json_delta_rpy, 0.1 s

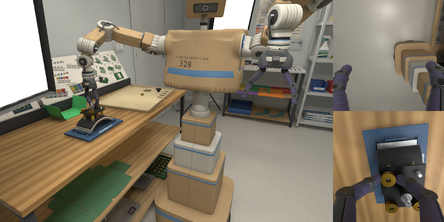R 357 -508 125, 0 0 -100, 14 99 0, 21, tips 0 -19 145, 0 18 146. L 389 332 285, 0 0 -100, 0 -100 0, 126, tips 0 75 146, 0 -74 147. Base. Camera 1069 297 485, -83 -41 -38, -44 90 -2

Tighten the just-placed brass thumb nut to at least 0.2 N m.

{"right": {"position": {"x": 0.1, "y": 0.7, "z": 0.2}, "rotation": {"roll": 0.0, "pitch": 0.0, "yaw": 11.9}, "grip": 0.18}, "left": {"position": {"x": -0.3, "y": 0.0, "z": 0.1}}}
